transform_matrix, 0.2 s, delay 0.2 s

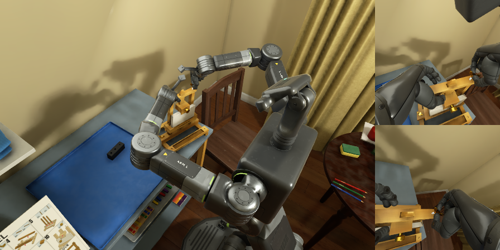R 500 -295 311, 1 0 -100, 70 -71 1, 2, tips 18 34 106, 19 57 108, 6 45 62, -10 43 56, -22 42 51. L 532 -185 296, -17 -62 -77, -96 26 0, 37, tips 15 -21 124, 24 -73 125, 6 -73 125, -10 -40 66, -21 -39 60. Base. Camera -33 641 1137, 35 -60 -72, -82 -56 7
right matrix: 0.713 0.701 0.006 0.500 0.701 -0.713 -0.003 -0.295 0.002 0.006 -1.000 0.311; gripper: 0.002; thumb: 0.018 0.034 0.106; index: 0.019 0.057 0.108; middle: 0.006 0.045 0.062; ring: -0.010 0.043 0.056; little: -0.022 0.042 0.051
left matrix: -0.205 -0.964 -0.168 0.532 -0.740 0.265 -0.618 -0.185 0.640 -0.002 -0.768 0.296; gripper: 0.037; thumb: 0.015 -0.021 0.124; index: 0.024 -0.073 0.125; middle: 0.006 -0.073 0.125; ring: -0.010 -0.040 0.066; little: -0.021 -0.039 0.060
base: 0.000 0.000 0.000

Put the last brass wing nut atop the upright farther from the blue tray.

right matrix: 0.714 0.701 0.005 0.501 0.701 -0.714 -0.003 -0.295 0.001 0.005 -1.000 0.311; gripper: 0.000; thumb: 0.018 0.038 0.105; index: 0.019 0.052 0.105; ring: -0.011 0.042 0.056; little: -0.021 0.041 0.051
left matrix: -0.203 -0.964 -0.169 0.533 -0.739 0.264 -0.619 -0.185 0.642 -0.001 -0.767 0.295; gripper: 0.027; thumb: 0.015 -0.027 0.124; index: 0.024 -0.067 0.125; middle: 0.006 -0.067 0.125
